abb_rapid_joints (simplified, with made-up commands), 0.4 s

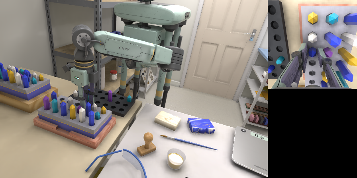R joints -53 108 75 95 70 103 39, 721 16 985, 0 0 -100, 100 6 0, 25. Torso joints 602. Base. Camera 1185 398 1370, -82 -34 -47, -42 90 9
MoveAbsJ [-52.5,108.1,75.1,94.9,69.9,102.7,39.3], v10, fine, tool0;
g_MoveTo 24.5;
Set_torso [602.3];
Set_base [0.0,0.0,0.0];

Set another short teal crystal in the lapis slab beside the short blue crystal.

MoveAbsJ [-52.7,111.0,70.3,95.7,66.0,106.3,42.5], v150, fine, tool0;
Set_base [-0.1,0.0,0.0];
